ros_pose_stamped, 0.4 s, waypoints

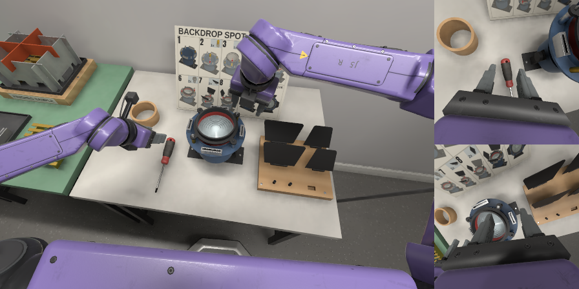R 494 -47 1002, 27 1 -96, -30 -95 -9, 56. L 456 227 886, 51 -24 -83, -41 -91 1, 46. Base. Head 4 59. Camera 118 6 1415, 51 4 -86, 8 -100 0
right_pose: {position: {x: 0.4942, y: -0.0466, z: 1.0016}, orientation: {x: -0.978, y: 0.157, z: -0.135, w: 0.027}}
right_gripper: {position: 0.0562}
left_pose: {position: {x: 0.4557, y: 0.2267, z: 0.8864}, orientation: {x: 0.934, y: -0.201, z: 0.288, w: 0.066}}
left_gripper: {position: 0.0464}
base: {forward: 0.0000, left: 0.0000, turn_left: 0.000}
head: {pan: 0.078, tilt: 1.029}

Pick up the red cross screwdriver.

right_pose: {position: {x: 0.4607, y: -0.0661, z: 1.0232}, orientation: {x: -0.968, y: -0.073, z: -0.219, w: 0.099}}
left_pose: {position: {x: 0.4257, y: 0.2110, z: 0.8292}, orientation: {x: 0.975, y: -0.027, z: 0.219, w: 0.004}}
